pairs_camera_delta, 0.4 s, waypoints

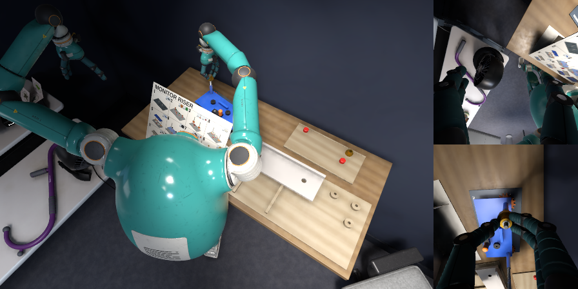R -33 -347 1239, 3 53 85, 70 -61 36, 15, tips 0 -17 146, 12 14 146, -12 16 147. L -515 -270 971, 3 54 84, 99 10 -11, 126, tips 0 75 145, 12 -74 147, -12 -74 147. Base. Camera 1876, -3 -54 -84

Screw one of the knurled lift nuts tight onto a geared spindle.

R: position x=+0 y=+1 z=+4 rotation rx=+1.2 ry=+28.3 rz=+44.2 grip=-1 thumb thumb_x=+0 thumb_y=+1 thumb_z=+0 index index_x=+0 index_y=+2 index_z=+1 middle middle_x=+0 middle_y=-1 middle_z=+0 | L: position x=+0 y=+0 z=+0 | base forward=+0 left=+0 turn_left=+0.0
